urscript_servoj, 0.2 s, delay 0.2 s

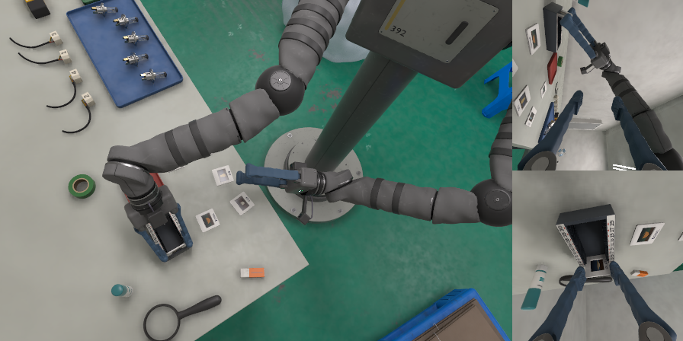R joints 77 -8 93 49 99 104 42, 735 -295 57, 30 48 -82, -85 53 -1, 49. L joints 70 10 -119 87 -64 -60 85, 520 -216 147, 43 -87 23, 1 26 97, 60. Camera 800 -139 901, -37 -8 -93, -44 89 10
servoj([1.3452, -0.1416, 1.6173, 0.8606, 1.7216, 1.8144, 0.7334]) # right
rq_move(154) # right
servoj([1.2203, 0.1720, -2.0845, 1.5199, -1.1113, -1.0427, 1.4919]) # left
rq_move(132) # left

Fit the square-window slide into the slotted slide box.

servoj([1.3382, -0.1449, 1.6215, 0.8655, 1.7356, 1.7976, 0.7294]) # right
rq_move(127) # right
